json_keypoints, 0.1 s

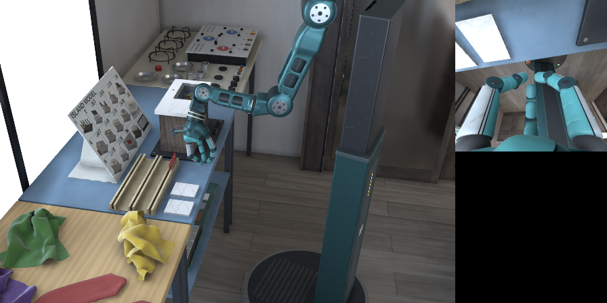R 378 202 86, -27 -3 -96, -39 -91 14, 15, tips 0 -15 153, 14 8 152, -14 8 153. Base. Camera -398 1543 1120, 38 -75 -54, -89 -46 1
{"arm": {"points": [410.5, 205.2, 201.2, 384.7, 218.1, 83.4, 370.9, 186.0, 88.1], "thumb": [0.0, -15.4, 152.7], "index": [13.9, 8.0, 152.4], "middle": [-14.2, 8.2, 152.6]}, "base": [0.0, 0.0, 0.000]}

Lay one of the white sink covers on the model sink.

{"arm": {"points": [411.9, 242.2, 190.0, 387.5, 259.7, 71.3, 371.5, 214.2, 77.9], "thumb": [0.0, -25.0, 152.7], "index": [21.4, 12.5, 152.4], "middle": [-21.6, 12.7, 152.6]}}
